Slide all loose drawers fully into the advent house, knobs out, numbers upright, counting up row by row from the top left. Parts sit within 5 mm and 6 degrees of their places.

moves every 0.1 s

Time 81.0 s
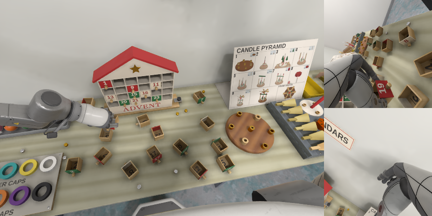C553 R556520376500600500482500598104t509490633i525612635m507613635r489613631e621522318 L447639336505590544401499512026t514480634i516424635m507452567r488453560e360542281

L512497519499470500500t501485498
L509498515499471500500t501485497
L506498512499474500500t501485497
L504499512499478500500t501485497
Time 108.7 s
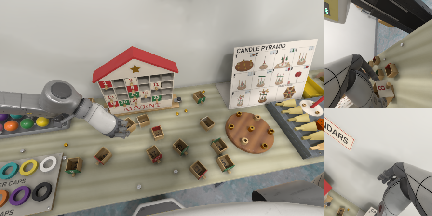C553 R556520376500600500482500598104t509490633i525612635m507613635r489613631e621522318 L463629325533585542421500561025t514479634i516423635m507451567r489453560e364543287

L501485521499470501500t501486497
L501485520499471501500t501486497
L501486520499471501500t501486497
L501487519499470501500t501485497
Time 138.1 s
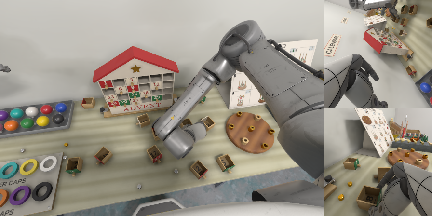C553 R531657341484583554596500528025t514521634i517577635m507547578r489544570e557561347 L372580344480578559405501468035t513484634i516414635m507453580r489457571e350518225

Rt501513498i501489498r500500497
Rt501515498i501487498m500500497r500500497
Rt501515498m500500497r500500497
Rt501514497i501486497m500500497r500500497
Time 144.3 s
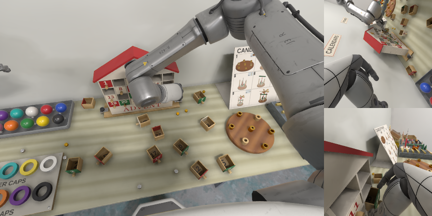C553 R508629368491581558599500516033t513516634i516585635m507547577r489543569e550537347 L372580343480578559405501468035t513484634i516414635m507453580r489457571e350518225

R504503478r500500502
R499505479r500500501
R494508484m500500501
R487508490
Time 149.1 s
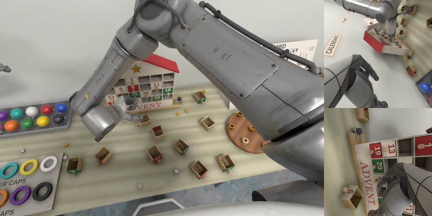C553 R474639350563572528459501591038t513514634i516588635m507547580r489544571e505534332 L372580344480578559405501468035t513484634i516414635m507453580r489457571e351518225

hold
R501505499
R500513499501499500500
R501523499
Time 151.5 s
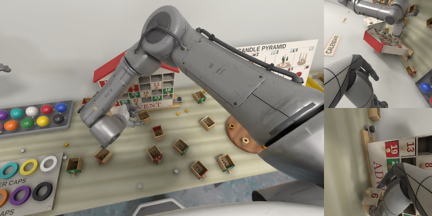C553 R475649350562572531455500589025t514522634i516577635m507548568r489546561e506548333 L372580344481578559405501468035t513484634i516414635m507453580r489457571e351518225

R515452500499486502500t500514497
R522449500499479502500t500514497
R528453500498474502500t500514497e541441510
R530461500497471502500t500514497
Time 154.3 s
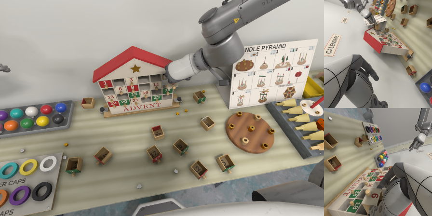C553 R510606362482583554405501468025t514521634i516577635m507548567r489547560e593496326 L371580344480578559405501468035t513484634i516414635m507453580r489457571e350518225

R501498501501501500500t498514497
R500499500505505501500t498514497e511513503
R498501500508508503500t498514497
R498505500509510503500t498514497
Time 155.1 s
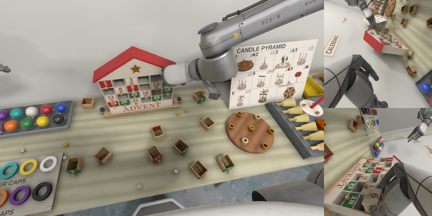C553 R508608365490572569401500485025t514521634i516577635m507548567r489547560e603512329 L371580344480578559405501468035t513484634i516414635m507453580r489457571e350518225

R499501509t498514497
R499500509t498514497
R499499508t498514497
R500499504t498514497
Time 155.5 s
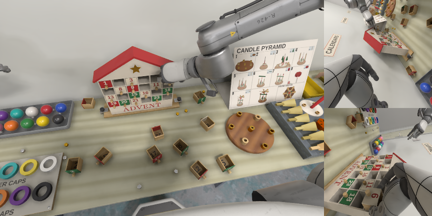C553 R507608369489572569401500485025t514521634i516577635m507548567r489547560e601513330 L371580344480578559405501468035t513484634i516414635m507453580r489457571e350518225

R501499501t498514497
Rt498514497
Rt498514497
Rt498511498i502490498
Rt499504500i500496500
Rt500499500i499500500
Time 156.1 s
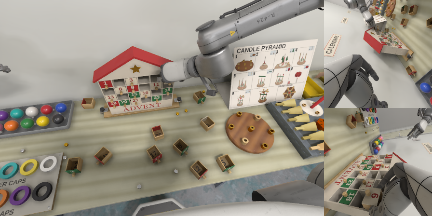C553 R507608369489572569401500485026t514521634i517577635m507548567r489547560e601513330 L371580344480578559405501468035t513484634i516414635m507453580r489457571e350518225

Ri500501500
Rt500499500
Ri500501500
Rt500497500i500503500
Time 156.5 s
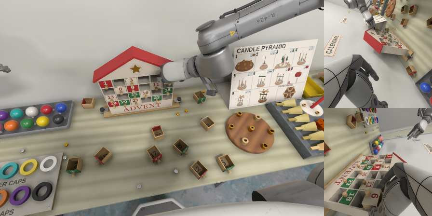C553 R507608369489572569401500485028t513519634i516579635m507548567r489547560e601513330 L371580344480578559405501468035t513484634i516414635m507453580r489457571e350518225

hold
Ri500503500m500500501r500499501
Rt500500501i500502500m500499506r500498505
R501500498t500501500i500502500r500497507
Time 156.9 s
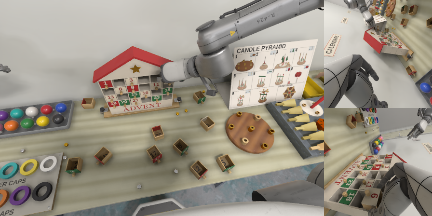C553 R507608369489572569401500485032t513517634i516582635m507548569r489546562e601513330 L371580344480578559405501468035t513484634i516414635m507453580r489457571e350518225

R502500493t500499500i500503500m500500506r500497507
R503499487m500500507r500499506
R505500481
R507503478m500499505
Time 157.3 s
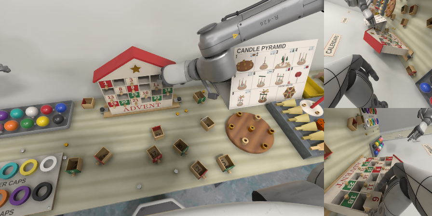C553 R508608365489572569401500485034t513516634i516585635m507547578r489543570e603514329 L371580343481578559405501468035t513484634i516414635m507453580r489457571e350518225

R510506481r500500501
R513509487
R517510495
R519510500e517513492
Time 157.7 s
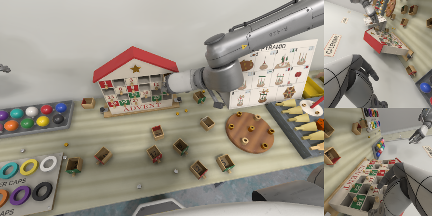C553 R513612360489572569401500484034t513516634i516585635m507547580r489543571e609518327 L371580344481578559405501468035t513484634i516414635m507453580r489457571e350518225

R517506504e515509492
R512502506e508503495
R506498508e502497498
R501497508
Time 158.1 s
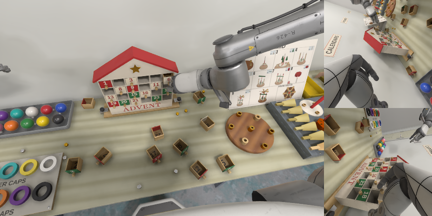C553 R517613362489572569401500484034t513516634i516585635m507547580r489543571e613519325 L371580344480578559405501468035t513484634i516414635m507453580r489457571e350518225

R499496508
R499497506
R501498504
hold
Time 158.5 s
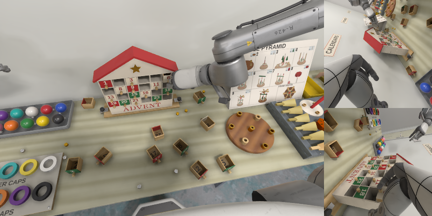C553 R517612365489572569401500484034t513516634i516585635m507547580r489543571e612518325 L371580344480578559405501468035t513484634i516414635m507453580r489457571e350518225

R501499499
hold
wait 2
R500499504
R499499508
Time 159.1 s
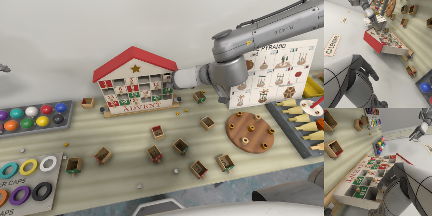C553 R517612366489572569401500485034t513516634i516585635m507547580r489543571e612518325 L371580344480578559405501468035t513484634i516414635m507453580r489457571e350518225

R499499510
R500499509
R500499505
hold
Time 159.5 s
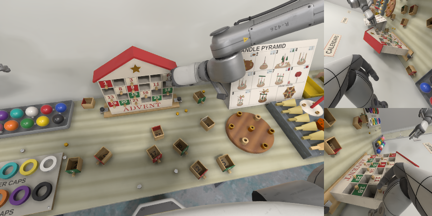C553 R516612369489572568401500484034t513516634i517585635m507547580r489543571e610517326 L371580344480578559405501468035t513484634i516414635m507453580r489457571e350518225

Ri499501500
hold
Ri498502500
hold
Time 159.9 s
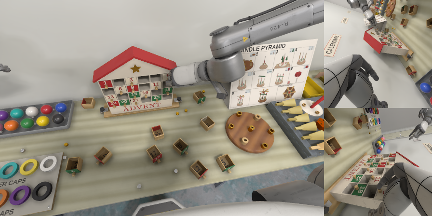C553 R516612369489572568401500484034t513516634i517584635m507547580r489543571e610517326 L371580344480578559405501468035t513484634i516414635m507453580r489457571e350518226

R501499501 L503500498t500502500i501498500
R502498495 L508503495500502500500
R503494490500500500500i498503500 L514508491499506500500i500498500
R503486489i499501500 L522515486499509500500
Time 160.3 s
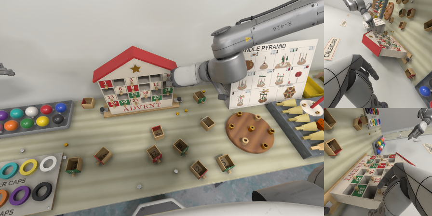C553 R517611366489572568401500484035t513516634i515587635m507547580r489543571e611516325 L375582341484578560404500473037t513486634i516412635m507453580r489457571e350519224

R502475491i501499500 L530521481499512500500
R502463494 L536527477499515500500
R503457497500501500500 L539530475499517500500
R508457500500504499500 L540531474498517500500
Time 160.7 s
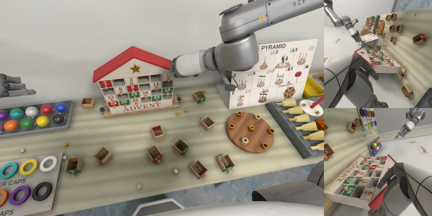C553 R517596365489572569401500485034t513516634i516586635m507547580r489543571e611504319 L390594333496579561400500494037t513486634i516412635m507453580r489457571e349520225

R516460504500508499500 L541532475498517500500
R527463507500514499500 L541532475498517500500
R536466510500519499500 L541532475498517500500
R541471510500521499500 L542531474498517500500
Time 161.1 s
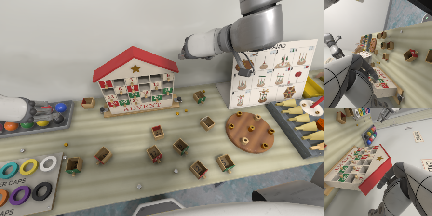C553 R529581368504572569400501505034t513516634i516586635m507547580r489543571e612490307 L407608323510581558402500518037t513486634i516412635m507453580r489457571e349523231

R542476511500521499500 L542531475498517500500e499508529
R541480512500522498500 L541532476498517501500e500509533
R541481513500522498500 L540532476499518501500e501513535
R542482512500522498500 L539533476498517500500e502517537
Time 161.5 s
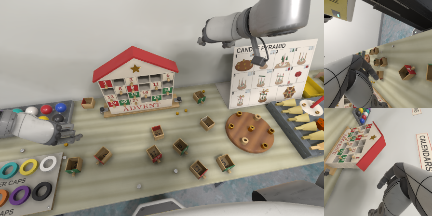C553 R546573373525572565406502534034t513516634i516586635m507547580r489543571e616485297 L424621313523582553409499541037t513486634i516412635m507453580r489457571e348527243

R542481512500522498500e514504486 L537533477498516500500
R542481512500522498500e521517490 L531533480499513501500
R543482512499522499500e524524493 L523531486499509501500
R543483512499522499500e521524496 L514526492499505500500
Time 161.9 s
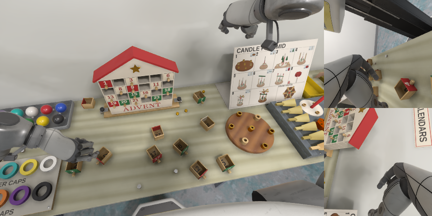C553 R564566378544572553420504560034t513516634i516586635m507547580r489543571e625490291 L436635306531583547417499555037t513486634i516412635m507453580r489457571e349536256

R542482512500521499500e516522498 L506518496500503500500
R541482512500521498500e510517501 L501509498
R539482512500521498500
R535484511500518498500
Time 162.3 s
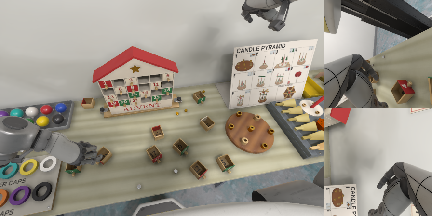C553 R581560382558572538441506581034t513516634i516586635m507547580r489543571e630498290 L437639305531583546418499557037t513486634i516412635m507453580r489457571e350540259

R529486509500515499500
R523489507500512499500
R516492504500508499500
R508495502500504499500
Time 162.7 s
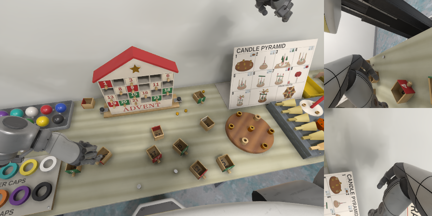C553 R590556385564572528453507588034t513516634i516586635m507547580r489543571e630497290 L437639305531583546418499557037t513486634i516412635m507453580r489457571e350540259

hold
hold
hold
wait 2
R499499498 L499500499
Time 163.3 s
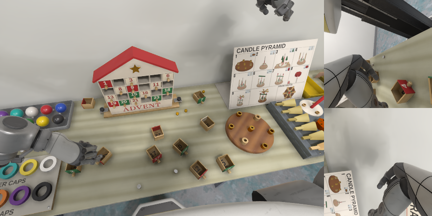C553 R590556385564571528454507589034t513516634i516586635m507547580r489543571e630497290 L437639305531583546418499557037t513486634i516412635m507453580r489457571e350540259

hold
hold
hold
L500506498
L500513498
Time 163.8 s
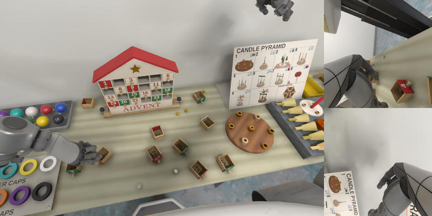C553 R589556385564571528454507589034t513516634i516586635m507547580r489543571e630497290 L436640305531583546418499557037t513486634i516412635m507453580r489457571e350540259

L500523498499500500500
L500529498t500499500i500502500
L500530499t501496500i500505500
L500527499t501492500i500509500
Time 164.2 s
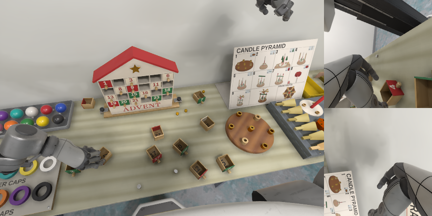C553 R589556385564571528454507588034t513516634i516586635m507547580r489543571e630497290 L436651305532583545418500557035t513485634i516414635m507453580r489457571e350549261

L500521499t502490500i500510500
L500515498t501491500i500505500
L500508499t500501500
Lt500499499i501506499r500500499
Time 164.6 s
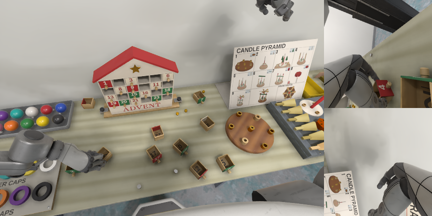C553 R589556385564571528454507589034t513516634i516586635m507547580r489543571e630497290 L436658305532583546418500557026t514478634i516420636m507453580r489457571e351555262

Lt500494499i502512498m500500497r500500497
Lt501488498i502514497
Lt501487498m500500496r500500497
Lt501484497i501513497m500500497r500500497
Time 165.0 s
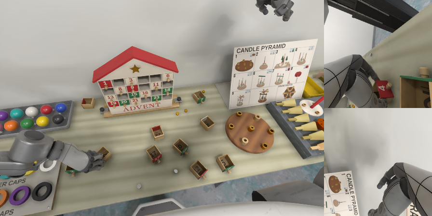C553 R589556385564571528454507589034t513516634i516586635m507547580r489543571e630497290 L436658305531583546418500557025t514480634i517424635m507453577r489457568e351555262

Lt501484497m500500497r500500497
Lt501485497m500500497r500500497
Lt501485497m500500497r500499497
Lt501485498m500500497r500499497
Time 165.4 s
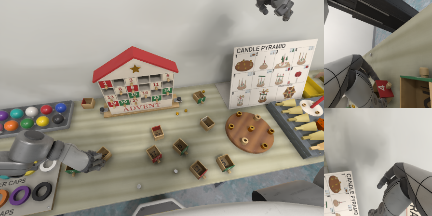C553 R589556385564571528454507589034t513516634i516586635m507547580r489543571e630497290 L436658305531583546418500557024t514479634i517424635m507453573r489456564e351555262

L500498499t501486498m500500497r500499497
L500491499t501485497m500500497
L501483499t501485497m500499497r500499498
L504472502500498500500t501485497
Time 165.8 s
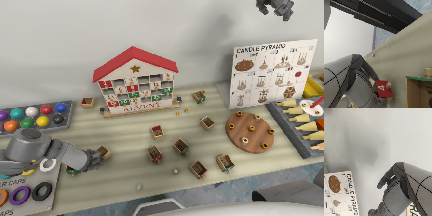C553 R590556385564571528454507589034t513516634i516586635m507547580r489543571e630497290 L437653305531583546418500557025t514479634i517424635m507453569r489455561e351553262

L510465507500495500500t501486497m500498499r500498499
L519462515499490500500t501486497
L528464522498486501500t501485497
L534467527497483501500t501485497
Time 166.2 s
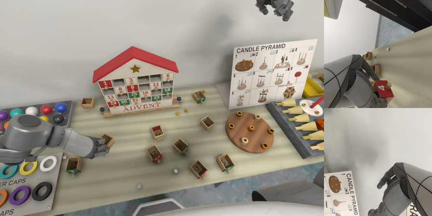C553 R589556385564571528454507589034t513516634i516586635m507547580r489543571e630497290 L445639312523585548410500543026t514479634i517424635m507451568r489453560e352543266

L536470530497481501500t501485498
L537472530497480501500
L538472530497480501500
R500499498 L538472530497480500500
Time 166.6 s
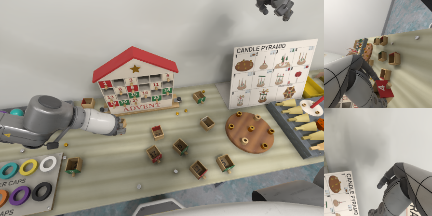C553 R589556385564571528454507589034t513516634i516586635m507547580r489543571e630497290 L459627325508588548401500516026t514479634i517424635m507451568r489453560e361535282

L538472530497480500500
L537472530498480500500
L537471531498479500500
L537472531497479500500
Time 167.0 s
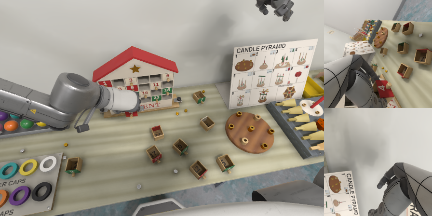C553 R589556385564571528454507589034t513516634i516586635m507547580r489543571e630497290 L474616338494590544401500487026t514479634i517424635m507451568r489453560e376527298

L536473531497481499500
L532475530498483499500
L525479527499486499500
L515486523500490499500
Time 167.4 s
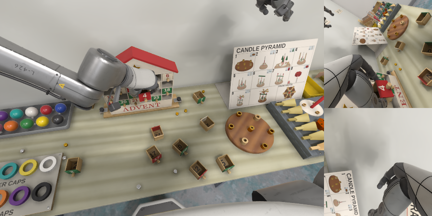C553 R589556385564572528454507589034t513516634i516586635m507547580r489543571e629497290 L485608349485591538406499465026t514479634i517424635m507451568r489453560e392518308

L507492517500495499500
L501496509
hold
L500499499501500500500
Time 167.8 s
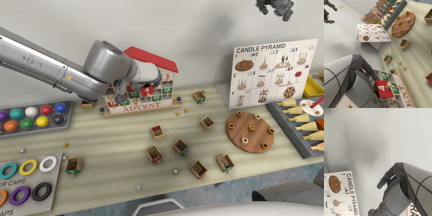C553 R589556385564571528454507589034t513516634i516586635m507547580r489543571e629497290 L486606353485592537407500463026t514479634i517424635m507451568r489453560e395516309

hold
hold
L498499502
L497500505
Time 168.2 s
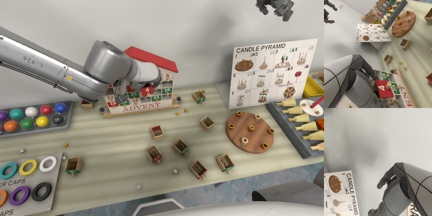C553 R589556385564572528454507589034t513516634i516586635m507547580r489543571e629497290 L486606354485591537407500462026t514479634i517424635m507451568r489453560e395516309

L497500507
L497499508
L498498507
L499498505
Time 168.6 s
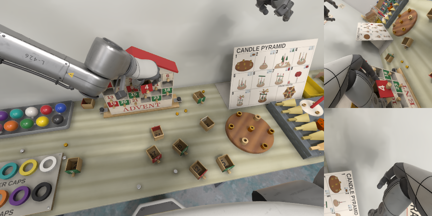C553 R589556385564572528454507589034t513516634i516586635m507547580r489543571e629497290 L486606357485591537407500463026t514479634i517424635m507451568r489453560e395516309

L499498503
L499498501502501500500
L498499500505504501500
L496501499508508502500
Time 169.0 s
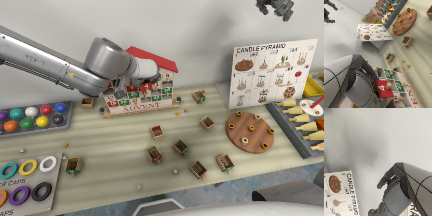C553 R589556385564572528454507589034t513516634i516586635m507547580r489543571e629497290 L485606358485590540406500465026t514479634i517424635m507451568r489453560e395517309

L495503499509510503500
L494504499510510503500
L495503502508507502500
L495503505505504501500
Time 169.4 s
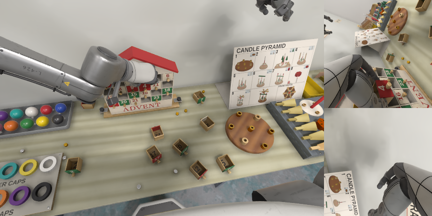C553 R589556385564572528454507588034t513516634i516586635m507547580r489543571e630497290 L484607360488583554403500477026t514479634i517424635m507451568r489453560e391522308

L496502508502502500500
L497501510
L497499511
L497499509
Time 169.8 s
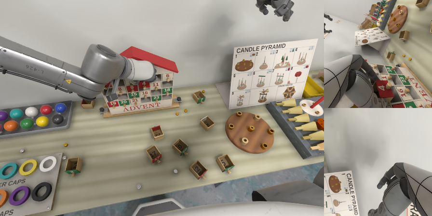C553 R589556385564572528454507589034t513516634i516586635m507547580r489543571e629497290 L483608364488583555402500479026t514479634i517424635m507451568r489453560e390524308

L498499505
L499499501
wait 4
L499499498
hold
hold
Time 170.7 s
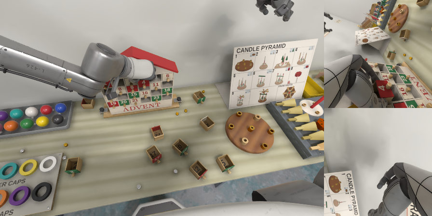C553 R589556385564572528454507589034t513516634i516586635m507547580r489543571e629497290 L482608365488583555402500478026t514479634i517424635m507451568r489453560e390524308

hold
Lt501492499i500507499
Lt500501500i500501500
Li500499500
hold
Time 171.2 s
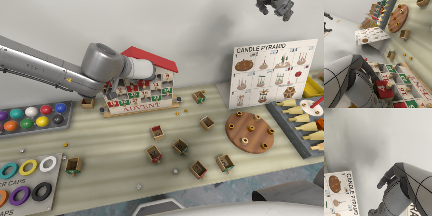C553 R589556385564572528454507589034t513516634i516586635m507547580r489543571e629497290 L482608365488583555402500478028t513481634i516422635m507451568r489453560e390524308

Lt500501500i500499500
Li500499500
Lt499504500i500496500
hold
Lt500501500i500497500m500501504r500502504
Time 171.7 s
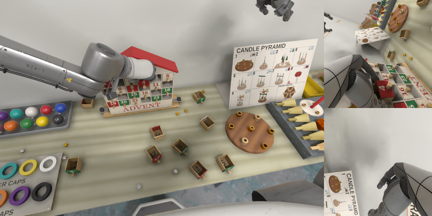C553 R589556385564572528454507589034t513516634i516586635m507547580r489543571e629497290 L482608365488583555402500479033t513484634i516418635m507451568r489453560e390524308

Li500498500m500501506r500503507
L499499496t500500499i500497500m500500506r500503507
L500499490t500501500m500500506r500501506e501497500
L501500484t500501500m499501506r500500504
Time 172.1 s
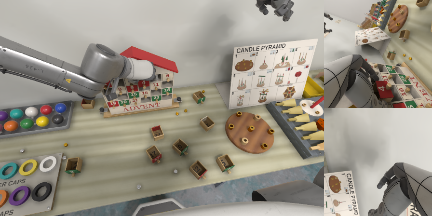C553 R589556385564572528454507589034t513516634i516586635m507547580r489543571e629497290 L482608364488583555402500479034t513484634i516415635m507452575r489457568e390523308

L503501478i500499500r500500503
L500504477m500501503
L495506481
L488508487
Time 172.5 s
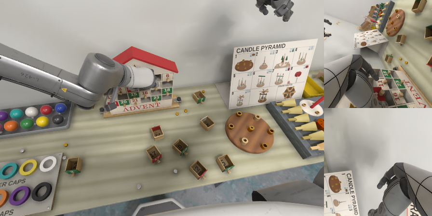C553 R589556385564572528454507589034t513516634i516586635m507547580r489543571e629497290 L482610356488583555402500479034t513484634i516415635m507453580r489457571e388525308

L482508491
L481506495
L484502499
L490500504
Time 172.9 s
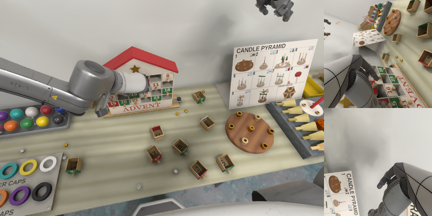C553 R589556385564571528454507589034t513516634i516586635m507547580r489543571e630497290 L476612354488583555402501478034t513484634i516415635m507453580r489457571e382528304

L494499508
L497499511
L497499513
L497499511
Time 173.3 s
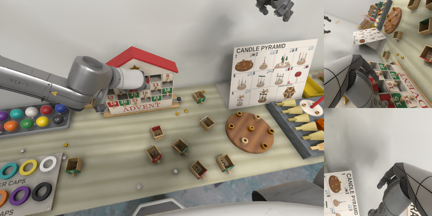C553 R589556385564572528454507589034t513516634i516586635m507547580r489543571e629497290 L474612358488583555402500479034t513484634i516415635m507453580r489457571e382527304

L497499510
L498499506
L499499503
hold
